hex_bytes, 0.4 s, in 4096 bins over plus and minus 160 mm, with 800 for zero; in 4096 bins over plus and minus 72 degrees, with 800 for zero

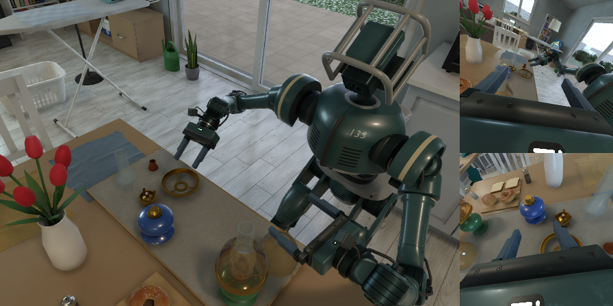R -111 710 801, -46 52 -72, -82 5 56, 66. L 159 549 453, -62 7 78, 76 -17 63, 110. Base. Camera 880, 3 64 77, 100 -4 0

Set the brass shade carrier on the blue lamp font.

49798889078478880A673800800800800800800000800800800
